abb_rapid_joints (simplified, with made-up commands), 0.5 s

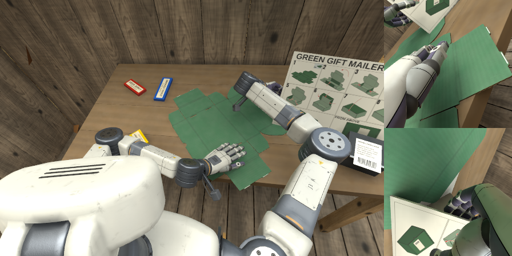R joints 84 34 -85 76 33 -101 3, 660 -366 894, -23 -87 -45, 90 -2 -43, 57, tips 15 11 124, 21 83 126, 4 83 125, -12 83 121, -27 85 109. L joints 68 11 -92 122 21 -77 70, 388 -149 803, 18 -17 -97, -71 66 -24, 29, tips 55 -104 74, 27 -143 97, 5 -153 102, -18 -145 97, -40 -123 85. Torso joints 564. Base. Camera 44 -145 1533, 58 17 -80, 15 -98 -10
T_ROB_R: MoveAbsJ [84.1,34.2,-84.9,75.8,33.4,-101.3,3.1], v10, fine, tool0;
T_ROB_R: g_MoveTo 57.1;
T_ROB_R: Set_thumb [15.0,10.7,124.2];
T_ROB_R: Set_index [20.9,82.9,125.7];
T_ROB_R: Set_middle [3.6,82.7,125.0];
T_ROB_R: Set_ring [-12.5,83.0,121.3];
T_ROB_R: Set_little [-27.3,85.1,109.0];
T_ROB_L: MoveAbsJ [68.4,10.7,-91.8,122.1,21.2,-76.7,70.4], v10, fine, tool0;
T_ROB_L: g_MoveTo 29.3;
T_ROB_L: Set_thumb [55.3,-103.9,74.2];
T_ROB_L: Set_index [26.7,-143.3,97.0];
T_ROB_L: Set_middle [4.6,-153.0,102.0];
T_ROB_L: Set_ring [-17.6,-144.8,97.2];
T_ROB_L: Set_little [-40.2,-122.9,84.8];
Set_torso [563.6];
Set_base [0.0,0.0,0.0];

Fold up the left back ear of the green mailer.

T_ROB_R: MoveAbsJ [84.1,34.2,-85.4,75.7,33.6,-101.0,3.4], v10, fine, tool0;
T_ROB_R: g_MoveTo 57.3;
T_ROB_R: Set_thumb [15.1,10.6,124.8];
T_ROB_R: Set_index [20.8,83.1,125.7];
T_ROB_R: Set_middle [3.7,82.9,125.1];
T_ROB_R: Set_ring [-12.5,83.2,121.4];
T_ROB_R: Set_little [-27.4,85.0,109.7];
T_ROB_L: MoveAbsJ [63.5,2.9,-97.6,117.1,13.5,-78.8,74.7], v150, fine, tool0;
T_ROB_L: g_MoveTo 29.0;
T_ROB_L: Set_thumb [55.3,-103.8,74.2];
T_ROB_L: Set_index [26.7,-143.1,97.1];
T_ROB_L: Set_middle [4.6,-153.2,101.8];
T_ROB_L: Set_ring [-17.1,-144.5,97.3];
T_ROB_L: Set_little [-40.2,-122.8,84.9];
Set_torso [566.2];
